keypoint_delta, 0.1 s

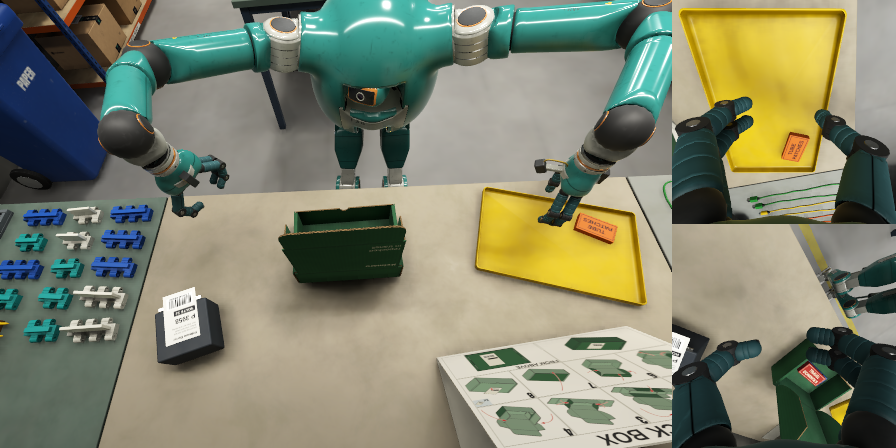R -326 579 379, 10 98 14, 56 -18 81, 44, tips 0 -31 130, 12 30 131, -12 30 131. L 426 664 372, 0 100 0, 32 0 95, 69, tips 0 44 146, 12 -42 147, -12 -43 147. Base. Camera 785, -8 89 45, 100 9 0

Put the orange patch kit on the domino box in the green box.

R500500500t500500500i500501500m500500500 L552501492511499502494501499i500499500m500500500 B500500500
